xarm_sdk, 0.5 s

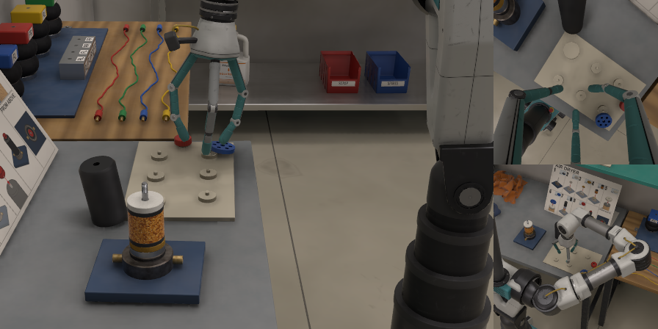R 422 -39 86, 9 10 -99, 21 -97 -8, 59, tips 0 -36 200, 31 18 199, -31 18 200. Base. Camera 250 1069 606, 8 -89 -45, -99 -10 2
arm.set_servo_cartesian([421.7, -38.7, 86.4, -175.3, -6.1, 11.5])
arm.set_gripper_position(287)
arm.move_thumb(0.0, -36.0, 199.5)
arm.move_index(31.1, 17.9, 199.3)
arm.move_middle(-31.0, 18.0, 199.7)
base.move(0.0, 0.0, 0.0)

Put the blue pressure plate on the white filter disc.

arm.set_servo_cartesian([404.5, -156.7, 58.7, -172.3, -6.7, -5.5])
arm.move_thumb(0.0, -36.0, 199.6)
arm.move_index(31.3, 18.1, 199.3)
arm.move_middle(-31.1, 17.9, 199.7)
